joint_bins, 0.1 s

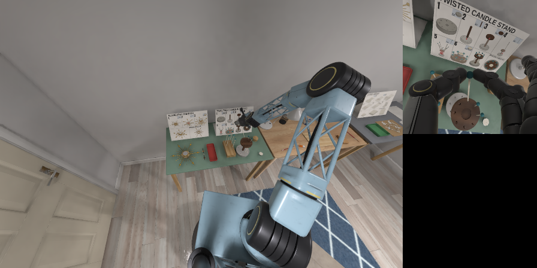R joints 21 56 25 108 11 -21 30, 860 25 1160, 66 14 -74, 47 -84 26, 8, tips 0 -17 175, 30 95 176, 0 14 177, -30 95 176. Torso joints 863. Base. Camera 13 218 2012, 60 11 -79, 18 -98 0

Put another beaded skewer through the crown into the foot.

128 129 128 128 127 127 128 0 128 128 128 128 128 128 128 128 128 128 128 128 128 128 128 128
